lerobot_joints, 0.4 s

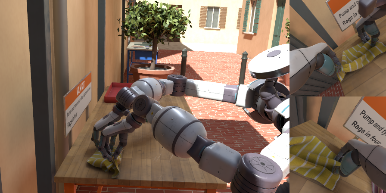R joints 130 22 -91 81 65 -75 62, 914 18 873, -9 0 -100, 100 0 -9, 25, tips 22 37 153, 30 81 155, 6 83 155. L joints 119 51 -71 101 60 -74 43, 859 226 929, 6 0 -100, -99 11 -6, 0, tips 22 -52 151, 30 -70 154, 6 -68 153. Torso joints 265. Base. Camera 758 1289 1459, -1 -97 -26, -100 0 4
{"right_j1.pos": 130.1, "right_j2.pos": 22.3, "right_j3.pos": -90.9, "right_j4.pos": 80.8, "right_j5.pos": 65.2, "right_j6.pos": -74.9, "right_j7.pos": 62.1, "right_grip.pos": 21, "right_thumb_x.pos": 21.6, "right_thumb_y.pos": 36.7, "right_thumb_z.pos": 153.0, "right_index_x.pos": 29.7, "right_index_y.pos": 81.1, "right_index_z.pos": 154.9, "right_middle_x.pos": 5.5, "right_middle_y.pos": 82.9, "right_middle_z.pos": 154.5, "left_j1.pos": 119.0, "left_j2.pos": 50.9, "left_j3.pos": -70.6, "left_j4.pos": 101.5, "left_j5.pos": 60.2, "left_j6.pos": -74.4, "left_j7.pos": 43.4, "left_grip.pos": 0, "left_thumb_x.pos": 21.7, "left_thumb_y.pos": -51.5, "left_thumb_z.pos": 151.4, "left_index_x.pos": 30.0, "left_index_y.pos": -69.8, "left_index_z.pos": 154.1, "left_middle_x.pos": 6.4, "left_middle_y.pos": -67.9, "left_middle_z.pos": 152.5, "t1.pos": 265.4, "forward.pos": 0.0, "left.pos": 0.0, "turn_left.pos": 0.0}

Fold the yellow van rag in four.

{"right_j1.pos": 130.0, "right_j2.pos": 22.4, "right_j3.pos": -91.0, "right_j4.pos": 81.1, "right_j5.pos": 64.5, "right_j6.pos": -74.6, "right_j7.pos": 62.6, "right_grip.pos": 8, "right_thumb_x.pos": 22.1, "right_thumb_y.pos": 47.9, "right_thumb_z.pos": 150.2, "right_index_x.pos": 29.6, "right_index_y.pos": 72.0, "right_index_z.pos": 152.6, "right_middle_x.pos": 5.5, "right_middle_y.pos": 77.5, "right_middle_z.pos": 152.8, "left_j1.pos": 119.0, "left_j2.pos": 50.9, "left_j3.pos": -70.6, "left_j4.pos": 101.5, "left_j5.pos": 60.2, "left_j6.pos": -74.4, "left_j7.pos": 43.4, "left_grip.pos": 0, "left_thumb_x.pos": 22.7, "left_thumb_y.pos": -62.6, "left_thumb_z.pos": 147.4, "left_index_x.pos": 29.8, "left_index_y.pos": -61.3, "left_index_z.pos": 150.6, "left_middle_x.pos": 6.5, "left_middle_y.pos": -66.6, "left_middle_z.pos": 151.8, "t1.pos": 265.4, "forward.pos": -0.1, "left.pos": -0.2, "turn_left.pos": 0.0}
